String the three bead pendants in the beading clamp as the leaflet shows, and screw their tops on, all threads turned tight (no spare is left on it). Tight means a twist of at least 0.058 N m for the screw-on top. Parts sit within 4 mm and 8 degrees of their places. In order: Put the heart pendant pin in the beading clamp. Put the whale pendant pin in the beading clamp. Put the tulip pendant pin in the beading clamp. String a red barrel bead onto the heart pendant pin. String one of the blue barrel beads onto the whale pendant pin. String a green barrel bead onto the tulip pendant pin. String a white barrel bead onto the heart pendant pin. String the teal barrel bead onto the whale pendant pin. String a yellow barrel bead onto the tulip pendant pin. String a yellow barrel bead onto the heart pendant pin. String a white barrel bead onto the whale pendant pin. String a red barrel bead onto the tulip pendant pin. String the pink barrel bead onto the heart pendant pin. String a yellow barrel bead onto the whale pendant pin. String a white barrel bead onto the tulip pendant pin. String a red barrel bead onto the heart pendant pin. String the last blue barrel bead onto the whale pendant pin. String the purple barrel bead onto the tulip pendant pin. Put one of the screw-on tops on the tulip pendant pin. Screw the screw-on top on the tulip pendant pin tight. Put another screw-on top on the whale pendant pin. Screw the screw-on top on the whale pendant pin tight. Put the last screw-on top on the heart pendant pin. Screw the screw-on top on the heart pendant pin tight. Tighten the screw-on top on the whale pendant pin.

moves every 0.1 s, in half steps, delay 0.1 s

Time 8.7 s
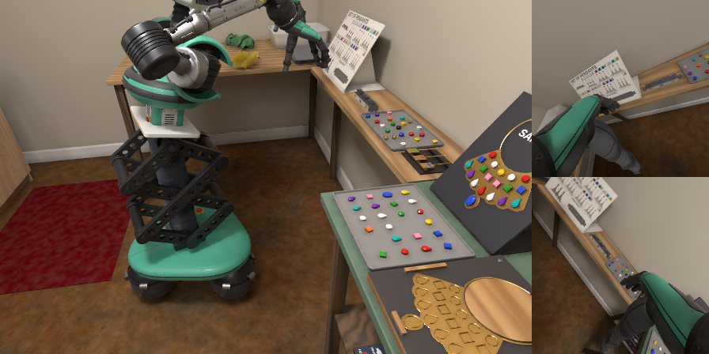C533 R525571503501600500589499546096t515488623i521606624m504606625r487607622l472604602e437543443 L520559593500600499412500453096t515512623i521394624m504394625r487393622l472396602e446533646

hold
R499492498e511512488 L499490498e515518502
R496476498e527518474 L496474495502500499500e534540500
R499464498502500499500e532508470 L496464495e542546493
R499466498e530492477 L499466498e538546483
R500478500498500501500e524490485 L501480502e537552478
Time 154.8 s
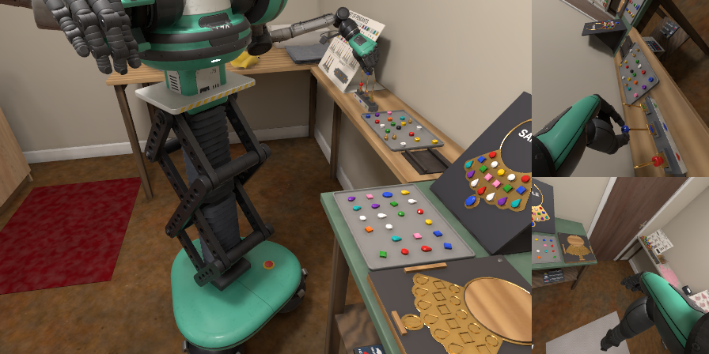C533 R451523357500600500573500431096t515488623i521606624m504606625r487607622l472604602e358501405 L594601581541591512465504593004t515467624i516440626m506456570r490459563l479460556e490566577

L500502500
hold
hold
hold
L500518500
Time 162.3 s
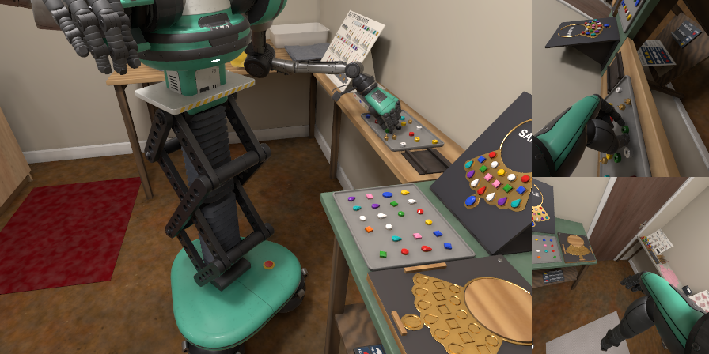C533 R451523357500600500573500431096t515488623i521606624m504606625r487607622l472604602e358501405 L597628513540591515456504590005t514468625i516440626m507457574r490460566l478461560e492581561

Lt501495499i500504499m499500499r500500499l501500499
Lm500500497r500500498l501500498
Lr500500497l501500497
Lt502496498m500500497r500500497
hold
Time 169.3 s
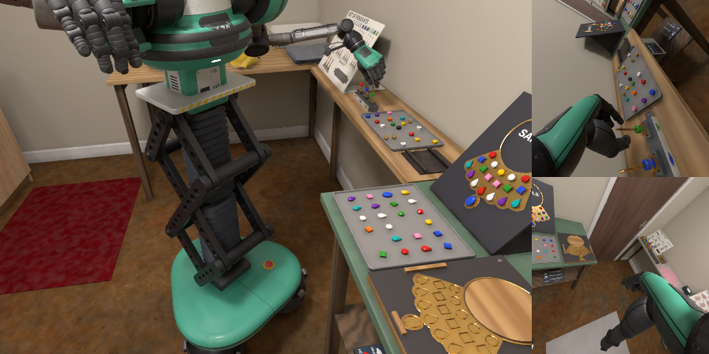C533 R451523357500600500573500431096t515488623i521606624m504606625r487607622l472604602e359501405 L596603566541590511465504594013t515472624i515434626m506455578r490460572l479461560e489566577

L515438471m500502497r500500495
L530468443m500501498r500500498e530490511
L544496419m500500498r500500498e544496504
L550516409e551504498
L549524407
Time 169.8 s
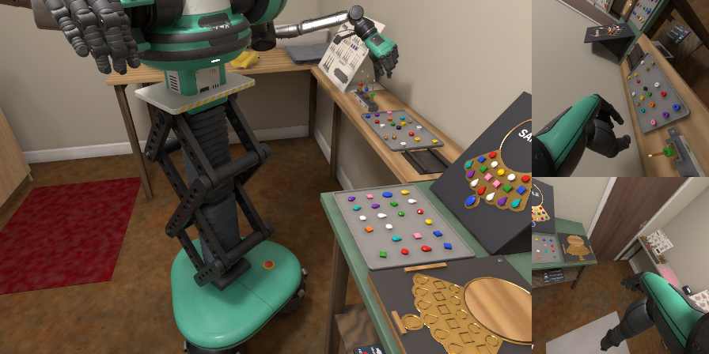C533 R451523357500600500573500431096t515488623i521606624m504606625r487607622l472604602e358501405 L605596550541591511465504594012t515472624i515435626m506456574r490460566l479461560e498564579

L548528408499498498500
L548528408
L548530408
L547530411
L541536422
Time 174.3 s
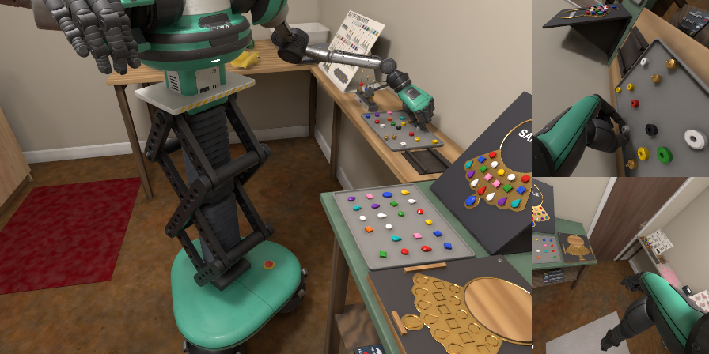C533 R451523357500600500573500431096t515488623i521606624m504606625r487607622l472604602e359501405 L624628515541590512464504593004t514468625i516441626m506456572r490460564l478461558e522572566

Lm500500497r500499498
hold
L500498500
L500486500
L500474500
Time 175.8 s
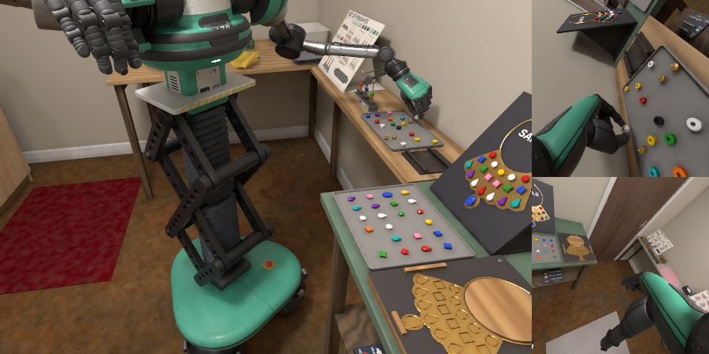C533 R451523357500600500573500431096t515488623i521606624m504606625r487607622l472604602e359501405 L621617523541590511464505593004t514467625i516441626m506456570r490459562l479460556e517568572

L465452588
L464450590
L464448590
L465448591501502502500
L464452592
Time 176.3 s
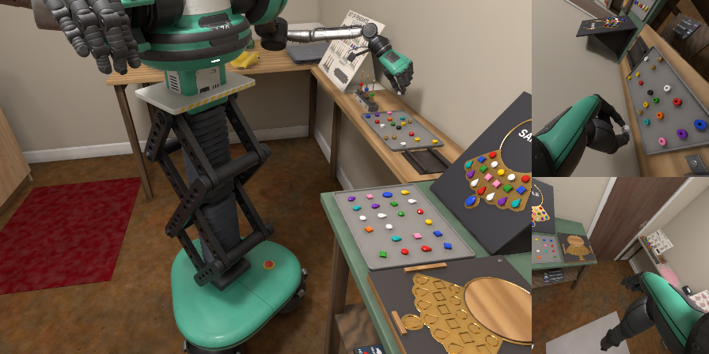C533 R451523357500600500573500431096t515488623i521606624m504606625r487607622l472604602e359501405 L611603547542590511465505594004t514467625i516441626m506456570r490459562l479460556e503563580

L465458594500500503500
L465472597
L463486601
L463496604
L464498605
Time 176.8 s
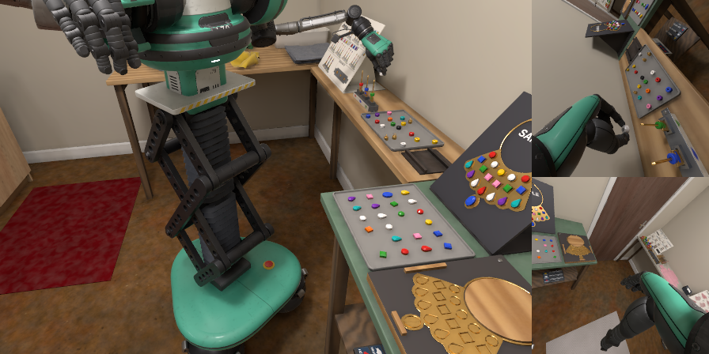C533 R451523357500600500573500431096t515488623i521606624m504606625r487607622l472604602e359501405 L601597573541591510465505594004t514467625i516441626m506456570r490459562l479460556e494560582

L465500602
L468502594
L477506571
L487508546
L496506522
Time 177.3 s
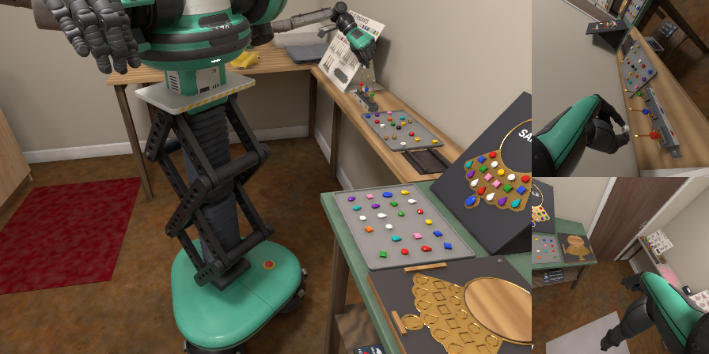C533 R451523357500600500573500431096t515488623i521606624m504606625r487607622l472604602e358501405 L594598594541591510465505594004t514467625i516441626m506456570r490459562l479460556e492559582

L499502508t502495499
L500500503
hold
hold
hold
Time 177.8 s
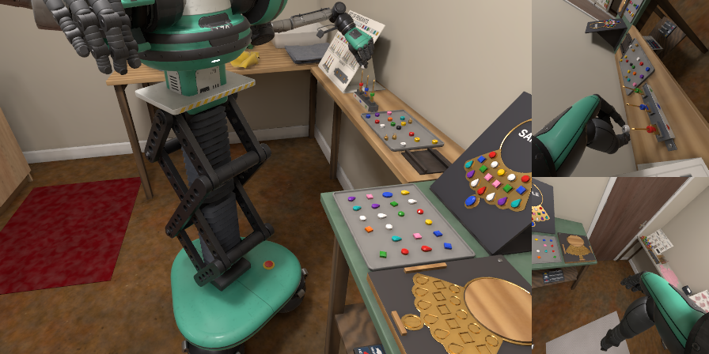C533 R451523357500600500573500431096t515488623i521606624m504606625r487607622l472604602e359501405 L593598596541591511465505594004t516468625i516441626m506456570r490459562l479460556e493559583

hold
hold
hold
L497508500
L497516500502500499500
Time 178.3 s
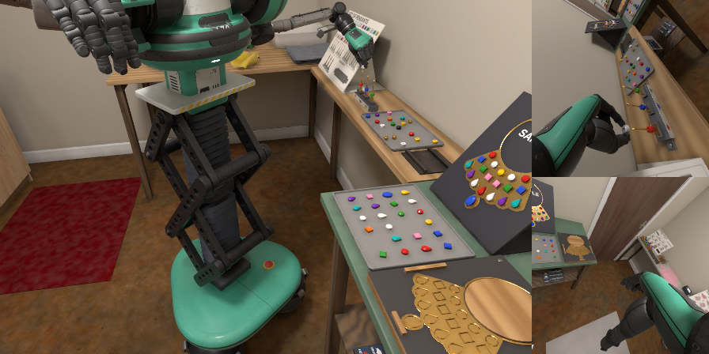C533 R451523357500600500573500431096t515488623i521606624m504606625r487607622l472604602e359501405 L593599596541591511465505594004t516468625i516441626m506456570r490459562l479460556e492559582

L499516498
L499510498
L500506500
hold
hold
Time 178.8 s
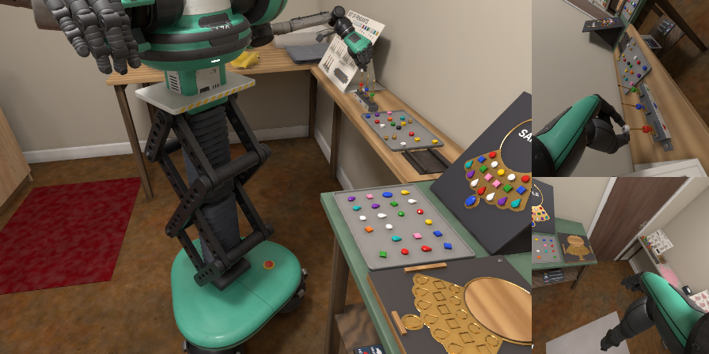C533 R451523357500600500573500431096t515488623i521606624m504606625r487607622l472604602e359501405 L593601596541590511465504594004t516468625i516441626m506456570r490459562l479460556e492560582

hold
Lt499495499
hold
hold
L500516500
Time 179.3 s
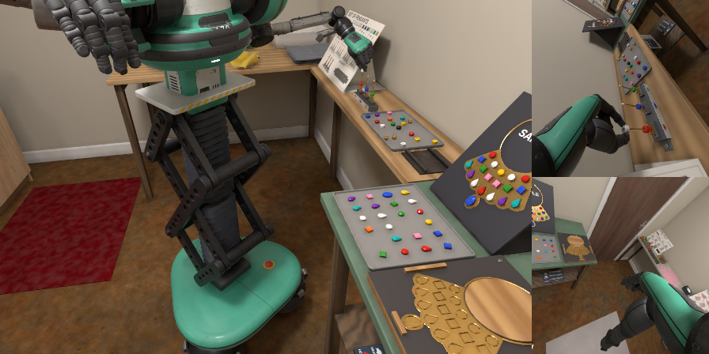C533 R451523357500600500573500431096t515488623i521606624m504606625r487607622l472604602e359501405 L593601596541590511465504594004t514468625i516441626m506456570r490459562l479460556e492560582

L500532500
L500544500
L500546500
L500536500e502506496
L500522500t501496499i500503499
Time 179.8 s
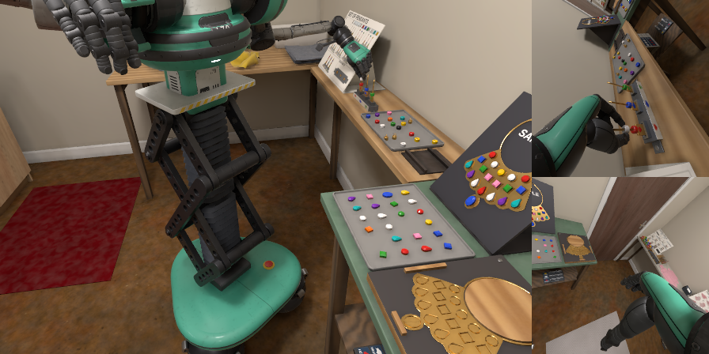C533 R451523357500600500573500431096t515488623i521606624m504606625r487607622l472604602e359501405 L593612596541590511465505594004t514468625i516441626m506456570r490459562l479460556e493563580

Lt500499500i500501500
Lt500501500i500499500
Lt500502500i500499500
Lt500502500i500498500
Lt501502500i500497500
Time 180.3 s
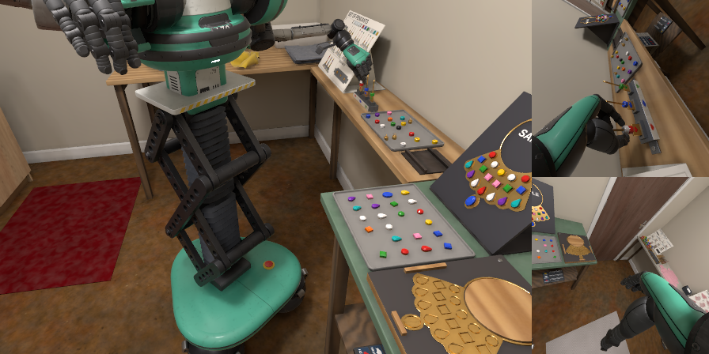C533 R451523357500600500573500431096t515488623i521606624m504606625r487607622l472604602e359501405 L593613596541590511465504594007t514470625i516439626m506456570r490459562l479460556e493563580

Lt501504500i500495500m500500501r500500501l500500501
Lt501503500i499496500m500500502r500500502l500500502
Lm500501503l500501502
Lt500500499m500500502r500500502l500501502
L500500500m500500502r500500502
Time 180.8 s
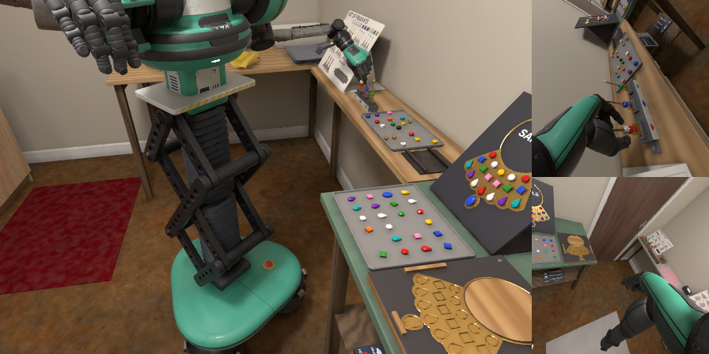C533 R451523357500600500573500431096t515488623i521606624m504606625r487607622l472604602e359501405 L593613596541590511465504594012t515473625i515435626m506457572r490459564l479461558e493563580

Lm500500502l500500502
L500496500r500500502
L500480500
L500460500
L500440500
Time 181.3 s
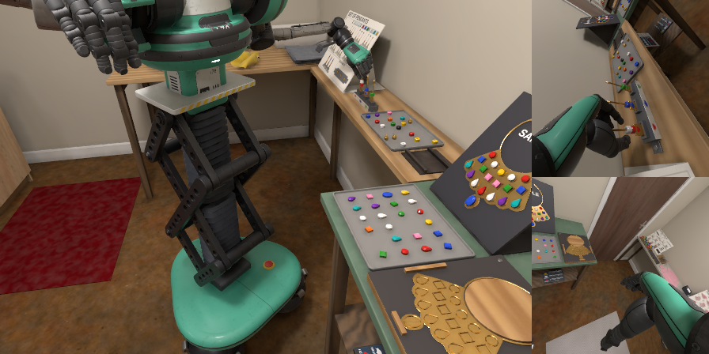C533 R451523357500600500573500431096t515488623i521606624m504606625r487607622l472604602e359501405 L593609596541590511465504594012t515472624i515434626m507457574r490459566l478461560e492562581

L500428497
L507436481
L516452460
L527474437
L536492416499502498500e513502499
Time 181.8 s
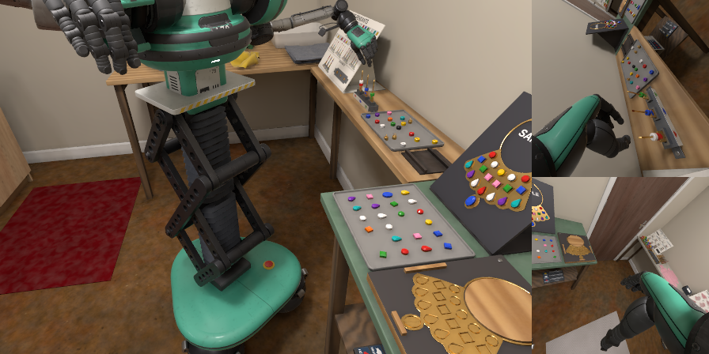C533 R451523357500600500573500431096t515488623i521606624m504606625r487607622l472604602e359501405 L596594588541590511465504594012t515473624i515434626m507457574r490459566l478461560e492559582

L538500406499504498500e517502498
L536500405
L536498405500502500500
L536500405500504500500
L535512409
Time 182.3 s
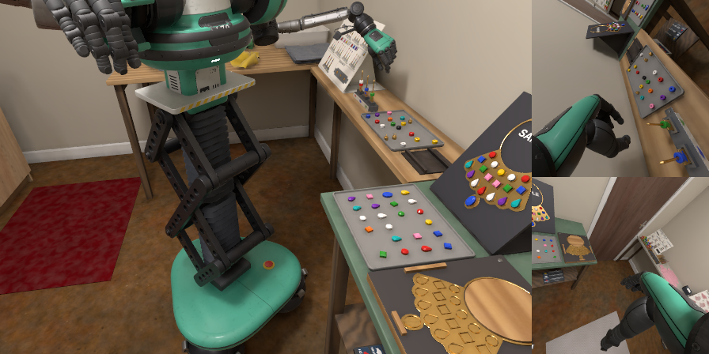C533 R451523357500600500573500431096t515488623i521606624m504606625r487607622l472604602e358501405 L606594562541591510468504595012t515473624i515434626m507457574r490459566l478461560e499560582

L534524414499504498500
L533538419499506498500e539506493
L531550423
L524558436499504498500
L517560453499504498500
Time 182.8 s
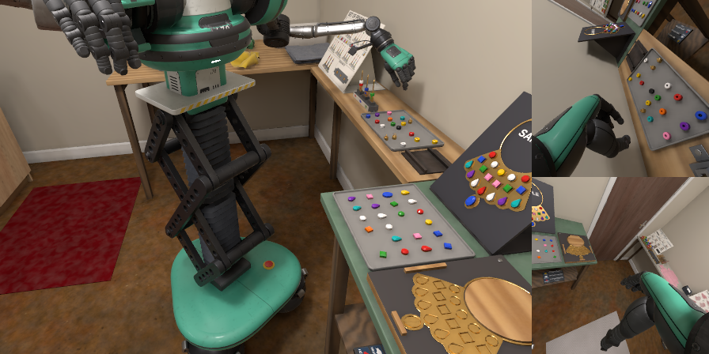C533 R451523357500600500573500431096t515488623i521606624m504606625r487607622l472604602e359502405 L615605540542590508471504596012t515472624i515434626m507457574r490459566l478461560e510562579

L510564472
L505566485
L500556494
L500540500
L500522500
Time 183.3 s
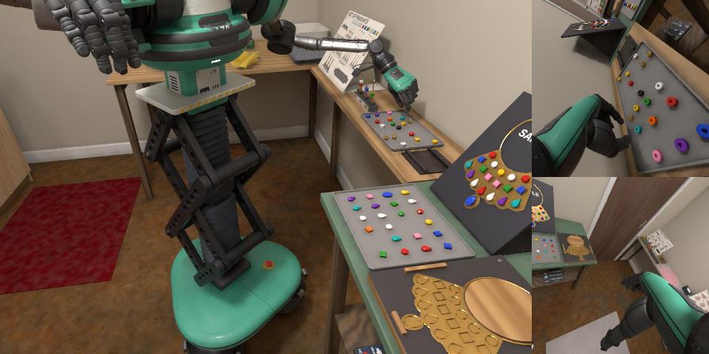C533 R451523357500600500573500431096t515488623i521606624m504606625r487607622l472604602e359502405 L617621536542590508472505596012t515472624i515434626m507457574r490459566l478461560e512567575

L500510500
hold
hold
hold
hold
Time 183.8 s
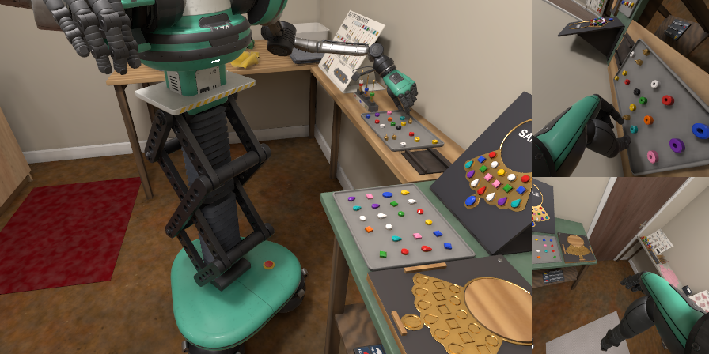C533 R451523357500600500573500431096t515488623i521606624m504606625r487607622l472604602e359501405 L617622536542590508472505596012t515472624i515434626m507457574r490459566l478461560e512567574

hold
L500502500
L500506500
L497510500
L497510500501502502500
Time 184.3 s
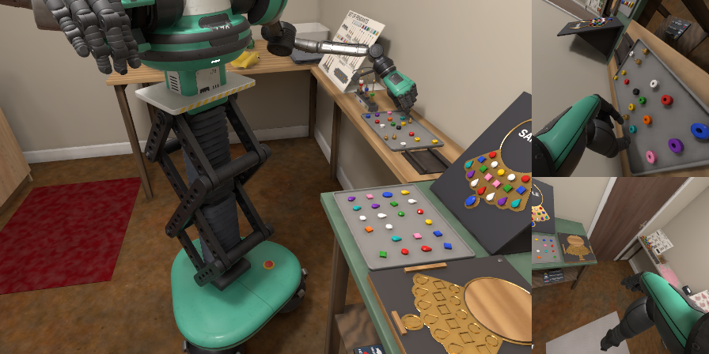C533 R451523357500600500573500431096t515488623i521606624m504606625r487607622l472604602e359501405 L617623536542590508472505596012t515472624i515434626m507457574r490459566l478461560e512568574

L500510500
L500510500
L500510500
L500510500
L500510500
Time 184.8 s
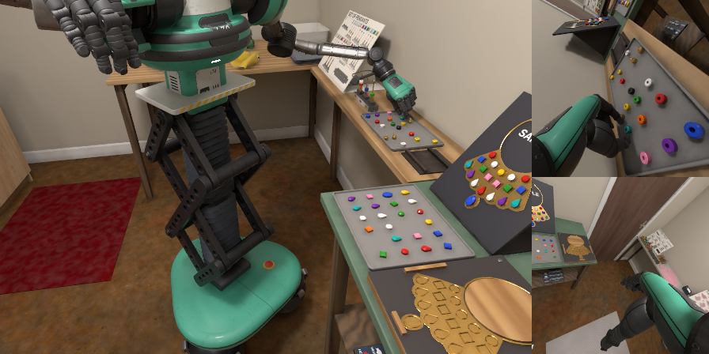C533 R451523357500600500573500431096t515488623i521606624m504606625r487607622l472604602e359501405 L617626536542590508473504596012t515472624i515434626m507457574r490459566l478461560e512568573

L500510500
L500508500
L500508500
L500500500
Lt501499501
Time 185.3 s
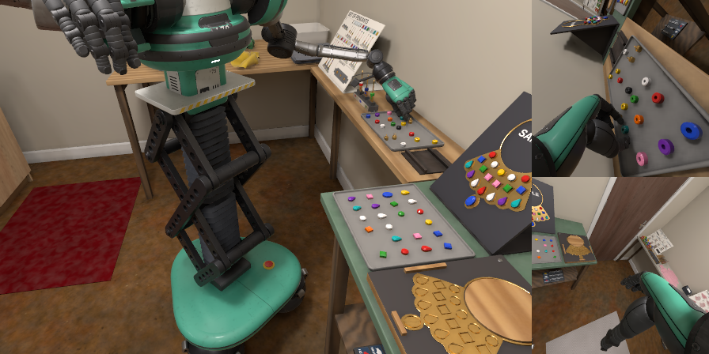C533 R451523357500600500573500431096t515488623i521606624m504606625r487607622l472604602e359501405 L617628536542590508473504596012t514472624i515434626m507457574r490459566l478461560e513569573

hold
hold
hold
hold
hold
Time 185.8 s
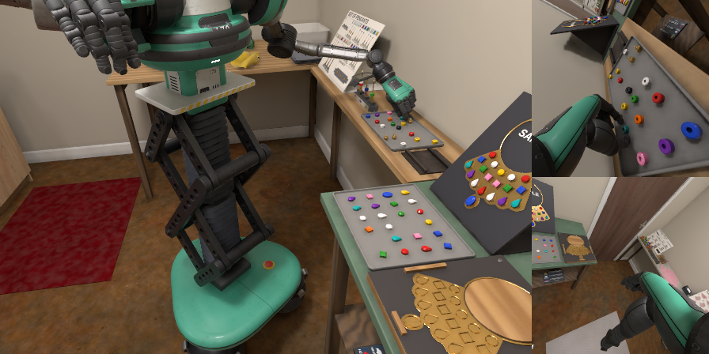C533 R451523357500600500573500431096t515488623i521606624m504606625r487607622l472604602e359501405 L617628536542590508473504596011t514472625i515434626m507457574r490459566l478461560e513569573

L498502501497500500500t501496500i500505500
Lt501493500i501507500
Li501507500
Lt501493499i501507499
Lt501496499i500504499
